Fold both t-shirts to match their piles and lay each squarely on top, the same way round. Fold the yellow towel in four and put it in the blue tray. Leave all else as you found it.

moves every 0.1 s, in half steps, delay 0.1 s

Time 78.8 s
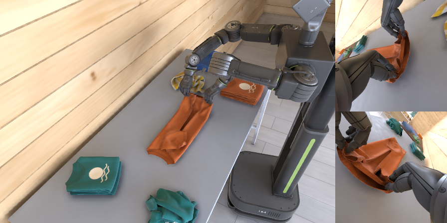C543 R519726529500600500459500409000t513533605i518545606m504545605r489539602l477541592e588656582 L549726514500600500597500525000t511466605i517456606m503454606r489462603l476460592e549637464

hold
hold
R498486492 L497486490
R492474486500504500500 L493474483
R488464478 L490462478e495466476
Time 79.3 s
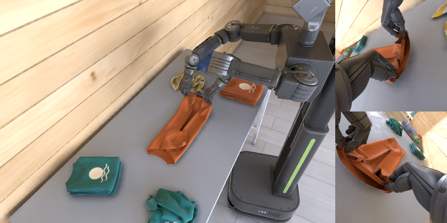C543 R518725529500600500458500409000t513533605i518545606m504545605r489539602l477541592e588656582 L548725513500600500597500525000t511466605i517456606m503454606r489462603l476460592e549636464

R486458473502506499500 L488458472e500452479
R484456471502506499500 L485454469e504438478
R483452467501506502500 L483452467e505438474
R480452466501506502500 L482452464
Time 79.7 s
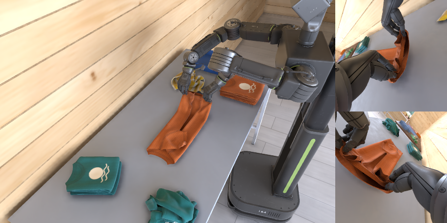C543 R516719525501600500456500410000t513533605i518545606m504545605r489539602l477541592e586652580 L546719509500600500597500525000t511466605i517456606m503454606r489462603l476460592e549629460

R479452462501506502500 L479452460
R477452461500506500500 L478452456
R476452457500508500500e478470467 L477452455
R477452455 L474452453
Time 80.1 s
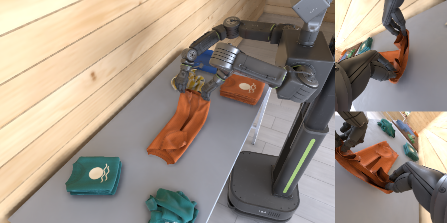C543 R512711520500600500453500412000t513533605i518545606m504545605r489539602l477541592e583648577 L542711503500600500597500525000t511465605i517456606m503454606r489462603l476460592e549621453

R474450453500508500500 L474452451
R474454451500506500500 L473454449e510454445
R473454449500508500500 L473456447e518444451
R473460447 L472462445e520450453
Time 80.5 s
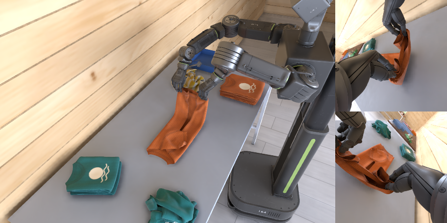C543 R507704512501600500449500414000t512533605i518545606m504545605r489539602l477541592e580643571 L538704495500600500597500525000t511465605i517456606m503454606r489462603l476460592e549614444

R473464447501506502500 L470464446
R473468447501506502500 L470470446
R473472447501506502500 L470474446
R473476447499506502500 L470478446
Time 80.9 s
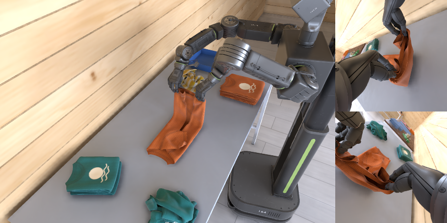C543 R503698504501600500446500416000t512533605i518545606m504545605r489539602l477541592e576641563 L533698487500600500597500525000t511465605i517456606m503454606r489462603l476460592e552607435

R473478449499506502500 L471480448
R474482451 L474482451
R475484455500506500500 L475484453
R478488456 L477488455
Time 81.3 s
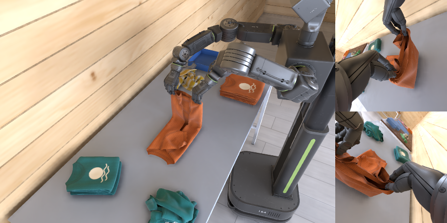C543 R498695496500600500444500417000t512533605i518545606m504545605r489539602l477541592e573641554 L528695478500600500597500525000t511465605i517456606m503454606r489462603l476460592e553606425

R480490460 L478490458
R488494472501502502500 L486494471
R494496487501502502500
hold
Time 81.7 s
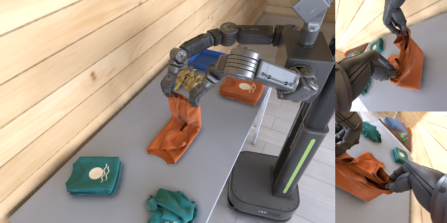C543 R494694489500600500442500418000t512533605i518545606m504545605r489539602l477541592e571642545 L524694472500600500597500525000t511465605i517456606m503454606r489462603l476460592e555606417

hold
hold
hold
R504498499
hold
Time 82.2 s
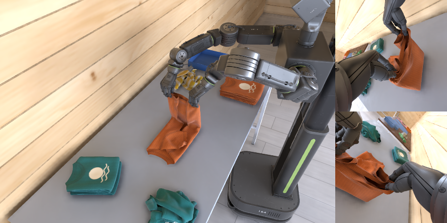C543 R494694489500600500442500419000t512533605i518545606m504545605r489539602l477541592e571642544 L524694472500600500597500525000t511465605i517456606m503454606r489462603l476460592e555606416

R507498502 L505498503
hold
hold
L503498503
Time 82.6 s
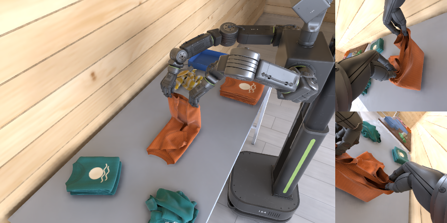C543 R494694489500600500442500419000t512533605i518545606m504545605r489539602l477541592e571642544 L524694472500600500597500525000t511465605i517456606m503454606r489462603l476460592e555606416

hold
hold
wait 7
R505498503 L505498503 B500501500
R505498505 L505498505 B500502500
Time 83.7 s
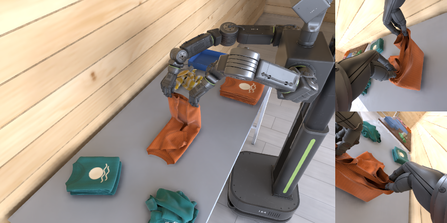C543 R494694489500600500442500419000t512533605i518545606m504545605r489539602l477541592e571642545 L524694472500600500597500525000t511465605i517456606m503454606r489462603l476460592e555606417

R506498507 L506498507 B501503500
R507498509 L507500509 B501504500
R508498512 L507500510 B501504500
R510498514 L510500512 B502505500
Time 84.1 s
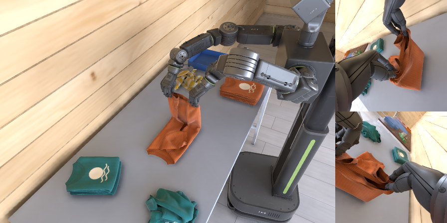C543 R494694489500600500442500419000t512533605i518545606m504545605r489539602l477541592e571642545 L524694472500600500597500525000t511465605i517456606m503454606r489462603l476460592e554606416

R514496515 L513498515 B502506500
R514498519 L513498517 B502508500
R516498519 L514498519 B502509500
R516498520 L514498521 B502509501
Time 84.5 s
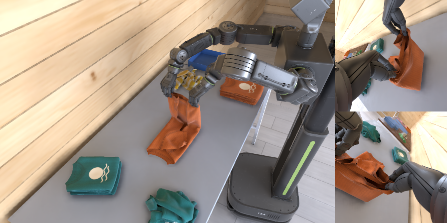C543 R494694489500600500442500419000t512533605i518545606m504545605r489539602l477541592e570641546 L524694472500600500597500525000t511465605i517456606m503454606r489462603l476460592e552606416

R515498523 L515498523 B502509501
R518498526 L516498527 B503510500
R519498530 L518498528 B503512500
R519498530 L518500528 B503512500
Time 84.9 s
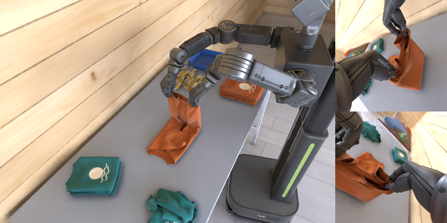C543 R494694489500600500442500419000t512533605i518545606m504545605r489539602l477541592e569640547 L524693472500600500597500525000t511465605i517456606m503454606r489462603l476460592e550606416

R521498530 L520500528 B503513500
R521498531 L521500530 B504513500
R522498533 L522498533 B504514501
R522500533 L520498536 B504514501
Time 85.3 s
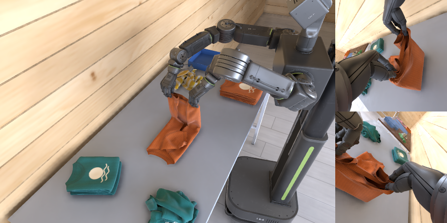C543 R494694489499600500442500418000t512533605i518545606m504545605r489539602l477541592e568639548 L524694472500600500597500525000t511465605i517456606m503454606r489462603l476460592e546606416

R522498535 L522498535 B504515500
R525498537 L525498537 B504516500
R525498539 L525500537e499502542 B504516500
R525498539 L525500537e502500543 B504516500
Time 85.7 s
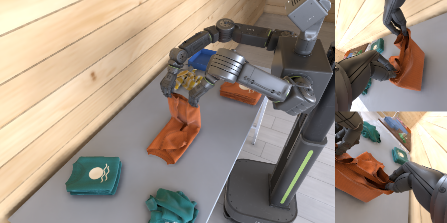C543 R494694489500600500442500418000t512533605i518545606m504545605r489539602l477541592e567639549 L524694472500600500597500526000t511465605i517456606m503454606r489462603l476460592e543606416

R525498539 L523498539e501500543 B504516501
R526498541 L524498541e503502543 B504517501
R525498539 L526498541 B505517500
R526498541 L526500541 B505517500
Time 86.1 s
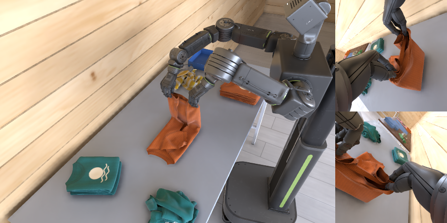C543 R494694489499600500442500418000t512533605i518545606m504545605r489539602l477541592e567638549 L524694472500600500597500526000t511465605i517456606m503454606r489462603l476460592e540606416

R524498541e524496535 L525500539 B504517500
R526498541e524494533 L526500541 B504517500
R528498540 L528498540500502500500 B505517501
R528500540 L526498541 B505517501
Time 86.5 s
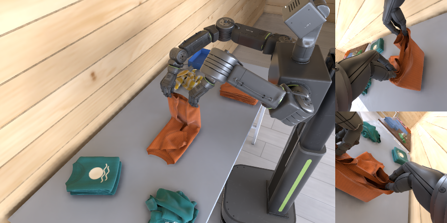C543 R494693489499600500442500418000t512533605i518545606m504545605r489539602l477541592e567637549 L524694472500600500597500526000t511465605i517456606m503454606r489462603l476460592e537606417

R524500541 L525500539 B504517500
R523500539 L525500539 B504517500
R525498539 L527498538 B504517500
R525498539 L525498539 B504517501
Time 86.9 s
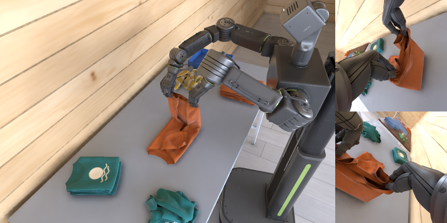C543 R494694489499600500442500418000t512533605i518545606m504545605r489539602l477541592e568637548 L524694472500600499597500525000t511465605i517456606m503454606r489462603l476460592e534608416

R525498537 L523498537 B504516501
R524500535499502498500 L522500535 B504516500
R524500535e523498523 L524500535e512504536 B504515500
R522498535 L523498533 B504515500
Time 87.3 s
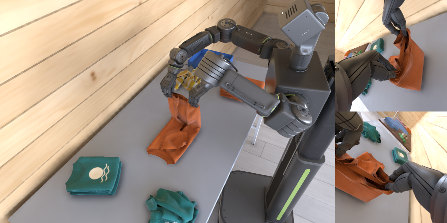C543 R494694489500600500442500418000t512533605i518545606m504545605r489539602l477541592e569638546 L524694472500600500597500525000t511465605i517456606m503454606r489462603l476460592e532609416

R522498534 L521498532 B504514500
R521498532 L521498532 B504514500
R520498530 L520500530 B503513501
R518498528 L520500528 B503512501
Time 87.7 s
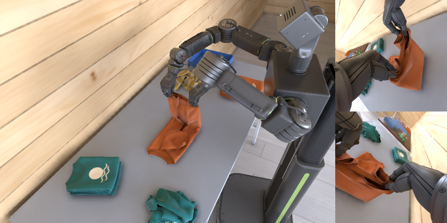C543 R494694489500600499442500419000t512533605i518545606m504545605r489539602l477541592e570637545 L524694472500600499597500525000t511465605i517456606m503454606r489462603l476460592e531609416

R517498526 L519500526e516502527 B503512500
R517498524 L517498524 B503511500
R516500523 L514498523 B503510500
R516498521 L514498521 B503509500
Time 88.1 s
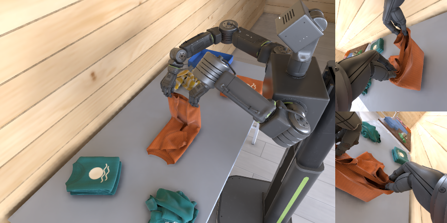C543 R494694489500600500442500419000t512533605i518545606m504545605r489539602l477541592e571638543 L524694472500600499597500525000t511465605i517456606m503454606r489462603l476460592e530610416

R513498519 L514498521e512502522 B502509500
R513498517 L513500517e513500519 B502508500
R512498515 L512498513 B502507500
R510498514 L511498511 B502506500
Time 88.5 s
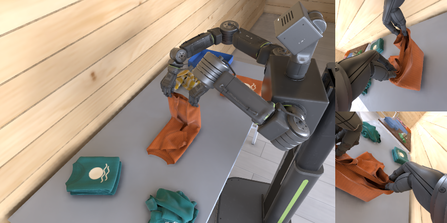C543 R494694490500600500442500419000t512533605i518545606m504545605r489539602l477541592e572638542 L524694473500600500597500525000t511465605i517456606m503454606r489462603l476460592e531610416

R509498512 L509498512 B501505500
R508498508 L508498508 B501504500
R508498506 L508500506 B501503501
L505500505 B500503501
